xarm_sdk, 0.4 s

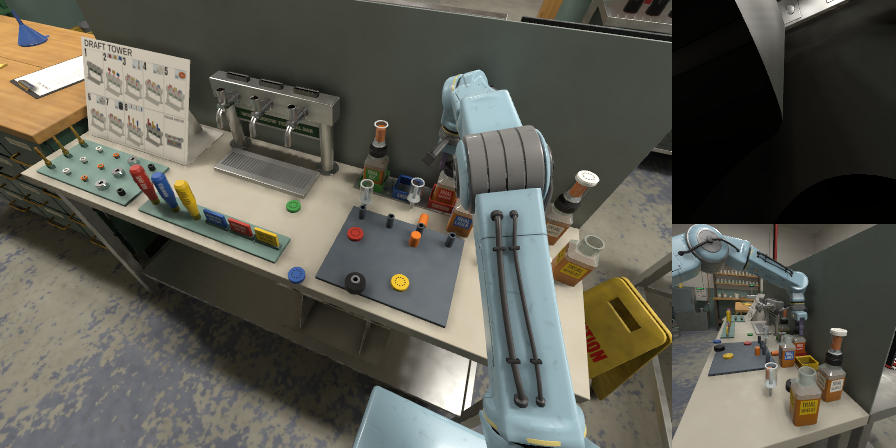R 703 223 947, 9 -3 -100, -14 -99 1, 52. Base. Camera 10 216 1471, 59 26 -77, 41 -91 0
arm.set_servo_cartesian([703.4, 223.5, 947.1, 179.2, -5.6, -8.1])
arm.set_gripper_position(611)
base.move(0.0, 0.0, 0.0)

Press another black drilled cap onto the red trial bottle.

arm.set_servo_cartesian([703.4, 223.4, 953.6, 179.5, -5.6, -8.2])
arm.set_gripper_position(711)
